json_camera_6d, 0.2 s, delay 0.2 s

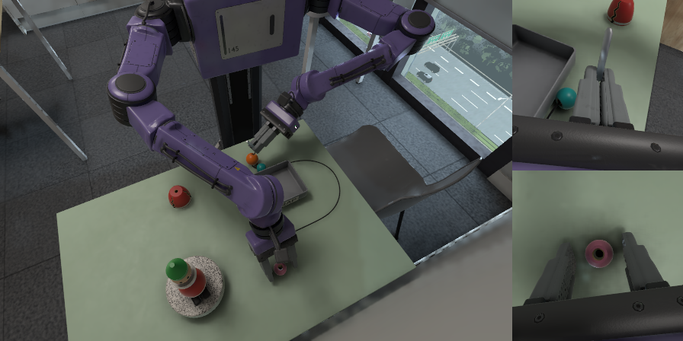R 56 221 628, 24 83 51, -88 41 -25, 52. L -1 -65 741, -67 73 9, -65 -64 41, 6. Base. Camera 672, -2 -53 -85
{"right": {"position": [0.056, 0.221, 0.628], "rotation": [0.410, 0.386, -0.826, -0.879, 0.407, -0.246], "gripper": 0.052}, "left": {"position": [-0.001, -0.065, 0.741], "rotation": [-0.356, -0.219, -0.909, -0.648, -0.643, 0.409], "gripper": 0.006}, "base": [0.000, 0.000, 0.000]}

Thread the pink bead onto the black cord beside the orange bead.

{"right": {"position": [0.056, 0.221, 0.628], "rotation": [0.410, 0.385, -0.827, -0.879, 0.408, -0.246], "gripper": 0.011}, "left": {"position": [-0.001, -0.065, 0.741], "rotation": [-0.356, -0.221, -0.908, -0.647, -0.643, 0.410], "gripper": 0.000}, "base": [0.000, 0.000, 0.000]}
